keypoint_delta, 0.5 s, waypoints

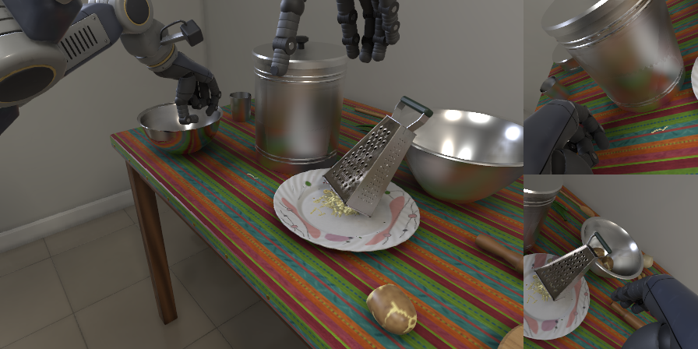R 64 82 394, 0 100 0, 79 0 62, 96, tips 15 -12 123, 21 106 124, 4 106 125, -13 107 122, -28 104 102. L -116 256 654, 8 100 -4, -50 1 -86, 17, tips 17 -24 107, 17 -69 108, 6 -44 75, -10 -40 66, -22 -39 60. Camera 408, 0 50 87, 100 1 0

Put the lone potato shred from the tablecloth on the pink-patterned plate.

R500500500 L562576533525498507503498495t501492496i502511496m500500497r500500497l501500497
